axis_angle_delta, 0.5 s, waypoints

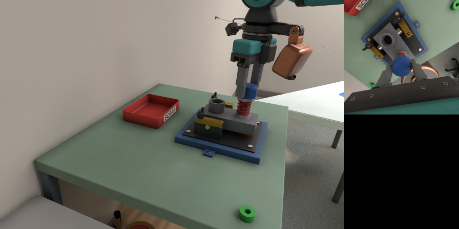R 687 42 989, 0 0 -100, -15 -99 0, 49. Camera 467 611 1190, 56 -71 -43, -77 -63 4

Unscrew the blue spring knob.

position: 0.0 0.0 0.0; rotation: 0.00 0.01 -1.00 11.5; gripper: 5.9
